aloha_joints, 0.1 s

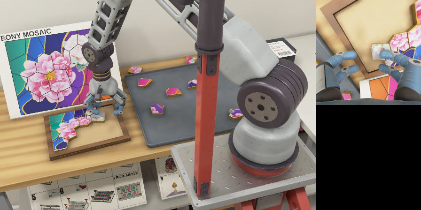R joints -39 49 102 0 28 -32, 658 353 40, 0 0 -100, 32 95 0, 48, tips 18 -32 131, 18 32 130, -18 31 131, -18 -31 131. Torso joints 516. Base. Camera -400 414 903, 76 -17 -63, -25 -97 -4
[-0.679, 0.860, 1.787, 0.001, 0.491, -0.562, 0.38, 0.018, -0.032, 0.131, 0.018, 0.032, 0.130, -0.018, 0.031, 0.131, -0.018, -0.031, 0.131, 0.516, 0.000, 0.000, 0.000]

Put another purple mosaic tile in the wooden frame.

[-0.586, 0.787, 1.928, 0.003, 0.422, -0.628, 0.38, 0.018, -0.032, 0.131, 0.018, 0.032, 0.131, -0.018, 0.031, 0.131, -0.018, -0.032, 0.131, 0.516, 0.000, 0.000, 0.000]
